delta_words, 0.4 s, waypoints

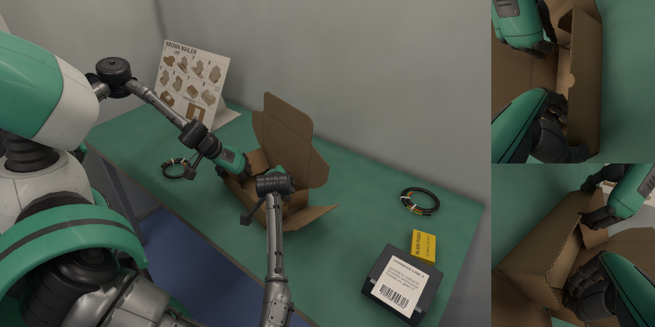R 86 610 594, 56 79 25, -49 7 87, 0, tips 17 38 124, 21 54 125, 4 49 124, -10 37 115, -28 50 109. L -71 618 690, -7 90 42, -97 -17 19, 41, tips 16 -19 124, 21 -76 125, 4 -75 125, -12 -72 121, -28 -73 109. Base. Camera 668, -3 63 77, 100 5 0

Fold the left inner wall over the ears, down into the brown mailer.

R down 13 near 1 tipnear 1 tipleft 2t500516494i499492497m500497499r498510507l500501500 L left 9 down 2 away 9 tipnear 1 cw 4 tipright 2 open 12t499507500i500493500m500493500r500493500l500489501 B500500500
